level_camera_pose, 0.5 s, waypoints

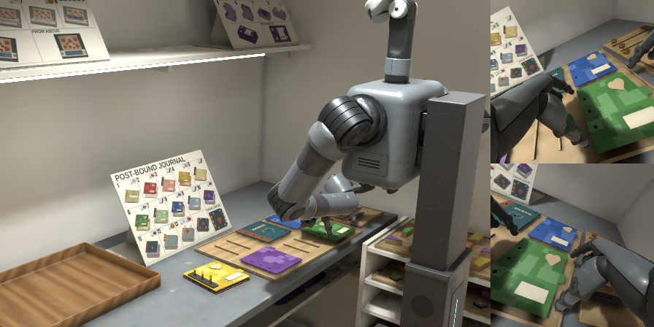R 368 756 2028, -19 96 -19, -71 0 70, 62, tips 17 -7 124, 28 99 125, 6 44 75, -13 40 67. L 259 759 1895, 15 97 20, 83 -2 -55, 62, tips 17 7 124, 28 -99 125, 6 -44 75, -13 -40 67. Base. Camera 806, 1 27 96, 100 -3 0
R592689757481596481429500570062t500500500i500500500m500500500r500500500 L565690724515597520583498445062t500500500i500500500m500500500r500500500 B500500500

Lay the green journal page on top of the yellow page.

R592691757481596480429501571062 L565691724515597520583498445062
